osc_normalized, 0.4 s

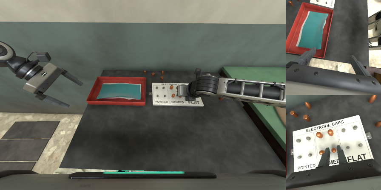R 447 -219 42, 52 -1 -86, -2 -100 0, 23. L 369 295 145, -3 -57 -82, -100 6 0, 109. Base. Head 0 52. Camera 115 0 459, 61 0 -79, 0 -100 0

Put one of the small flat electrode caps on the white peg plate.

[-0.006, -0.109, 0.218, 0.000, 0.013, -0.015, 0.58, 0.000, 0.000, 0.000, 0.000, 0.000, 0.000, -0.98, 0.000, 0.000, 0.000, 0.000, 0.000]
